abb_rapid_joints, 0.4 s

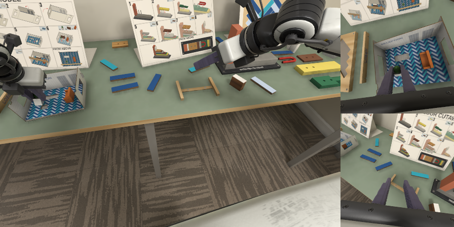R joints 86 71 -78 124 -114 59 39, 538 -240 166, 68 25 -69, 34 -94 0, 40. L joints 86 43 -89 80 -119 76 37, 651 337 55, 42 23 -88, 1 -97 -25, 21. Torso joints 286. Base. Camera 143 -20 449, 61 -17 -78, -26 -96 0
T_ROB_R: MoveAbsJ [86.1,71.2,-78.4,124.0,-113.7,59.2,38.9], vmax, fine, tool0;
T_ROB_R: g_MoveTo 39.6;
T_ROB_L: MoveAbsJ [86.4,43.2,-89.5,79.7,-118.9,76.3,37.4], vmax, fine, tool0;
T_ROB_L: g_MoveTo 21.0;
Set_torso [285.8];
Set_base [0.0,0.0,0.0];

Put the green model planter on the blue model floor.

T_ROB_R: MoveAbsJ [86.2,71.2,-78.3,124.0,-113.6,59.3,38.8], vmax, fine, tool0;
T_ROB_L: MoveAbsJ [85.8,43.0,-89.6,79.6,-119.5,75.6,38.0], vmax, fine, tool0;
T_ROB_L: g_MoveTo 0.0;
